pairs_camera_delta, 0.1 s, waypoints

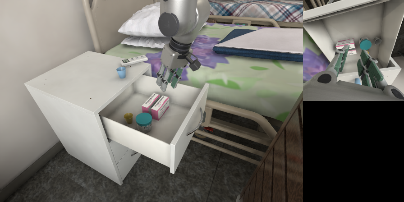R 57 -69 623, -18 64 75, -85 29 -45, 35. Camera 568, -6 -78 -63

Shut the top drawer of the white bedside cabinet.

position x=+13 y=+7 z=-6 rotation rx=-0.7 ry=+1.8 rz=+3.8
